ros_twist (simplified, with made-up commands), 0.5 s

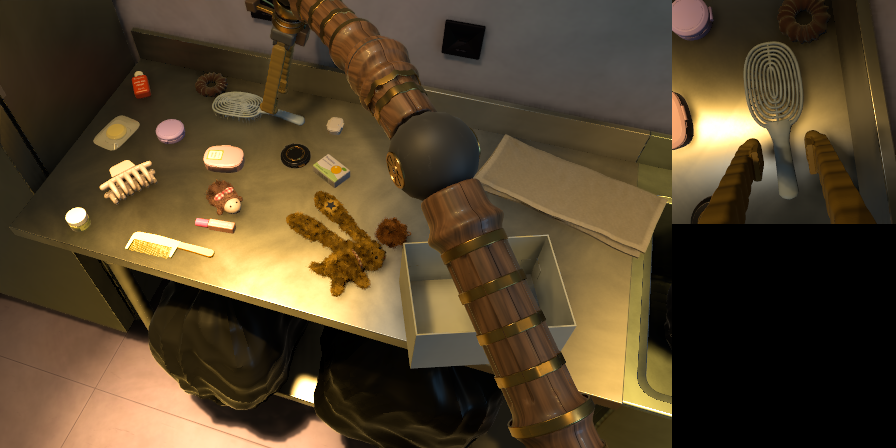R 1255 91 74, 15 19 -97, 78 -63 -1, 52. Camera 153 347 1088, 55 -20 -81, -37 -93 -3

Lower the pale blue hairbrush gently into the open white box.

twist: {linear: {x: 0.001, y: -0.001, z: -0.009}, angular: {x: 0.00, y: 0.00, z: 0.00}}
gripper: {position: 0.052}
